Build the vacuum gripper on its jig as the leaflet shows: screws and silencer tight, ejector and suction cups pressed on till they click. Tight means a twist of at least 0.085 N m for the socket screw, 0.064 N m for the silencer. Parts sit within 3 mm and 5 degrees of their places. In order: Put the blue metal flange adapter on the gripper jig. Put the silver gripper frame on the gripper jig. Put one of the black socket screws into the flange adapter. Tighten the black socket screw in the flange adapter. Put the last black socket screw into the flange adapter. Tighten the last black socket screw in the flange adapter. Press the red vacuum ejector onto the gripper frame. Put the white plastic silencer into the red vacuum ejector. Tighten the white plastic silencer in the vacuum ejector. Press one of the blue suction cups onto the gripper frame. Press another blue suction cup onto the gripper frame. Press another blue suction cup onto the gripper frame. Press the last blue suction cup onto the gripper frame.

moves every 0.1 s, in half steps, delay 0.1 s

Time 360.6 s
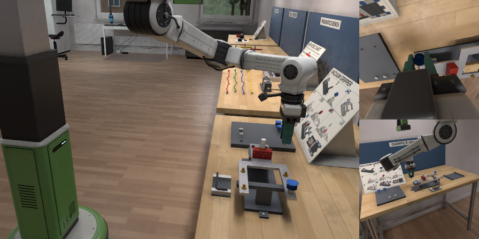C521 R588606480500600500483500401028e538546546

R467488380e552512429
R470490389e548510427
R471494400e541510429
R476498415e531510437
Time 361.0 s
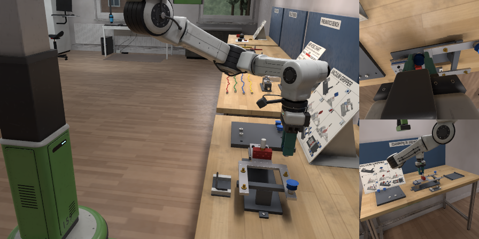C521 R581603455500600500483500401028e549548531

R481504433e524508449
R487508454
R492510472
R496508489
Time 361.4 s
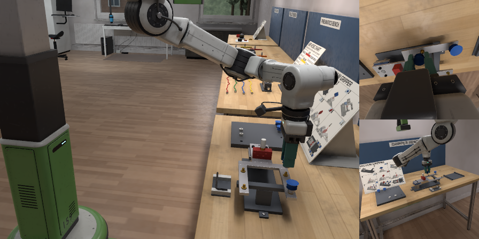C521 R576604440500600500483500401028e555550520

hold
R498500499
hold
hold
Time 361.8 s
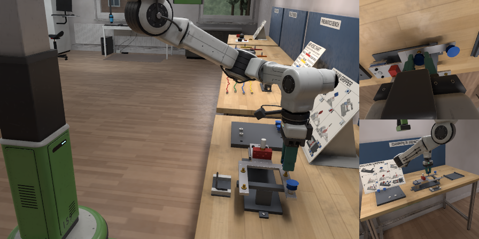C521 R576605438500600500483500401028e555551518

R502500501
R502504501
R500506500
R498508499
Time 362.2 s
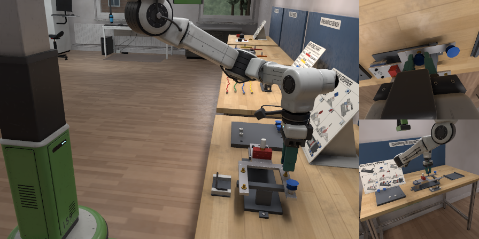C521 R576605438500600500483500401028e555551518

R500508500
R500506500
R500504500
hold
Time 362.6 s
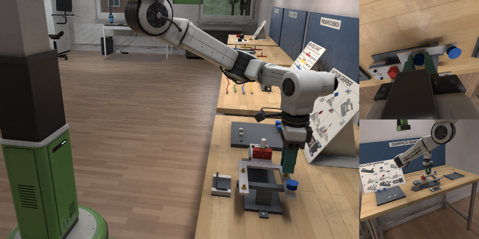C521 R576607438500600500483500401028e554552518

hold
R500504500
R500508500
R500510500
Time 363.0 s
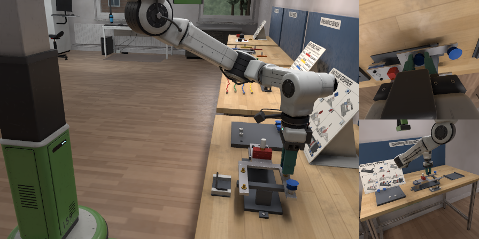C521 R576608438500600500483500401028e554552518

R500512500
R500514500
R500514500
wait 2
R500506500
R500498500
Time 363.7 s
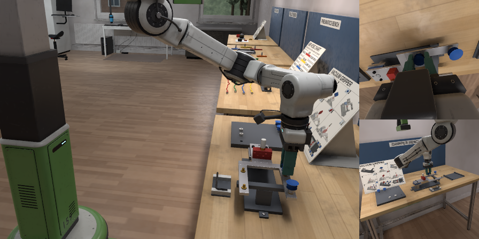C521 R576608438500600500483500401028e554553518

hold
R500496500
hold
hold
R501496498500500500515
R500496500500500500512
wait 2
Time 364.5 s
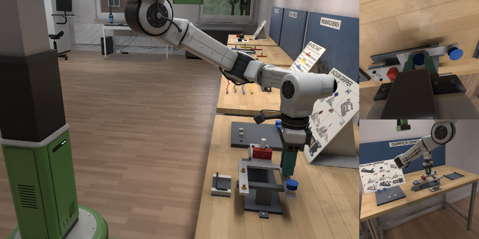C521 R576608438500600500483500401028e554553518

hold
R498500499
hold
hold
R500500500
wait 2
R500486500
